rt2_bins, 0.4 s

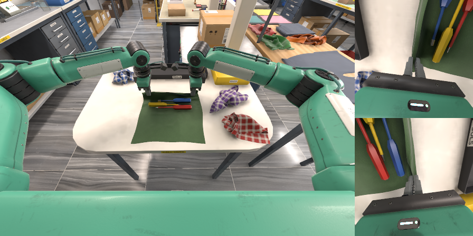R 638 -78 39, 13 1 -99, 99 0 13, 3. L 640 146 39, 13 0 -99, -99 0 -13, 8. Base. Head 0 52. Camera 131 0 482, 61 0 -79, 0 -100 0

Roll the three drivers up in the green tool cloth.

0 128 128 130 128 128 128 241 128 128 129 128 127 128 239 128 128 128 128 128
